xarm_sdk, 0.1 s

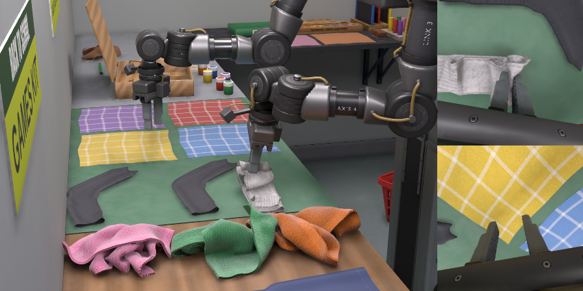R 539 -303 883, 1 0 -100, -65 -76 0, 36. L 347 14 863, 13 -20 -97, -17 -97 17, 7. Base. Camera 705 1404 1437, -18 -92 -34, -98 20 -1
right.set_servo_cartesian([539.5, -302.9, 882.6, -179.7, -0.3, -40.2])
right.set_gripper_position(279)
left.set_servo_cartesian([346.7, 13.8, 863.4, 169.8, -8.9, -8.1])
left.set_gripper_position(58)
base.move(0.0, 0.0, 0.0)

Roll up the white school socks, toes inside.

right.set_servo_cartesian([539.3, -303.1, 882.6, -179.7, -0.3, -40.2])
left.set_servo_cartesian([344.9, 20.7, 863.0, 164.8, -9.6, -3.3])
left.set_gripper_position(34)
